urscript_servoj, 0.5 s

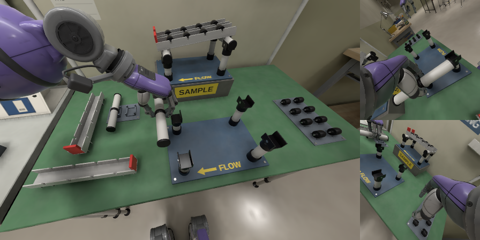R joints 94 136 -61 114 133 -63 -39, 249 -490 1097, 0 0 -100, 96 29 0, 28, tips 15 17 124, 15 76 126, 6 43 74, -10 40 66. L joints 119 40 -83 116 104 -61 -17, 408 -4 1012, 0 0 -100, 2 100 0, 27, tips 16 -25 124, 24 -66 125, 6 -66 125, -10 -44 56. Torso joints 404. Base. Head -11 52. Camera 169 -15 1277, 60 -12 -79, -20 -98 0
servoj([1.6393, 2.3808, -1.0609, 1.9978, 2.3233, -1.0971, -0.6789]) # right
rq_move(181) # right
set_thumb([0.015, 0.017, 0.124]) # right
set_index([0.015, 0.076, 0.126]) # right
set_middle([0.006, 0.043, 0.074]) # right
set_ring([-0.010, 0.040, 0.066]) # right
servoj([2.0756, 0.6964, -1.4482, 2.0255, 1.8088, -1.0636, -0.2968]) # left
rq_move(184) # left
set_thumb([0.016, -0.025, 0.124]) # left
set_index([0.024, -0.066, 0.125]) # left
set_middle([0.006, -0.066, 0.125]) # left
set_ring([-0.010, -0.044, 0.056]) # left
set_torso([0.404])
set_base([0.000, 0.000, 0.0000])
set_head([-0.1992, 0.9128])

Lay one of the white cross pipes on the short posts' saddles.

servoj([1.6391, 2.3810, -1.0629, 2.0003, 2.3217, -1.0940, -0.6779]) # right
rq_move(182) # right
set_thumb([0.015, 0.018, 0.124]) # right
set_middle([0.006, 0.043, 0.075]) # right
servoj([2.0920, 0.5912, -1.5020, 2.1846, 1.6370, -0.9800, 0.0024]) # left
rq_move(224) # left
set_thumb([0.017, -0.038, 0.120]) # left
set_index([0.023, -0.061, 0.123]) # left
set_middle([0.006, -0.058, 0.122]) # left
set_ring([-0.010, -0.044, 0.055]) # left
set_torso([0.406])
set_head([-0.2009, 0.9129])
